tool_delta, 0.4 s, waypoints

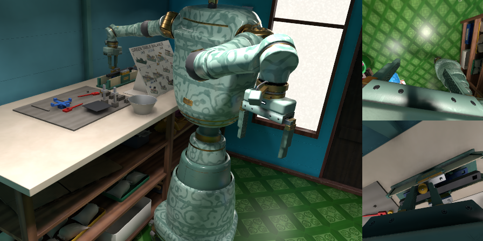R -391 498 1958, 0 100 0, 64 0 76, 31. L 216 334 682, 0 100 0, -64 0 77, 110. Base. Camera 603, 3 39 92, 100 -7 0

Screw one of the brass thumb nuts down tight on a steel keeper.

R499500500500500454506 L500500500 B500500500
